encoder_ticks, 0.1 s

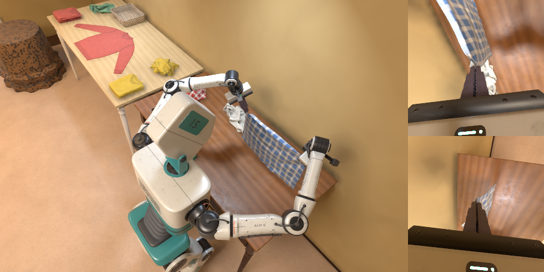R joints 100 41 -66 73 -95 96 121, 618 -266 1100, 39 17 -90, -92 3 -39, 2. L joints 110 30 -84 75 -89 88 -63, 615 147 1100, 40 -14 -90, -85 31 -43, 2. Torso joints 304. Base. Camera -231 -515 2118, 41 49 -77, 79 -61 3
3185,2520,1293,2878,963,3139,3426,2,3303,2390,1094,2904,1039,3046,1327,2,304,0,0,2048

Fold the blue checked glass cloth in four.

3167,2540,1293,2915,960,3124,3438,0,3291,2408,1091,2939,1030,3033,1342,1,304,0,0,2048
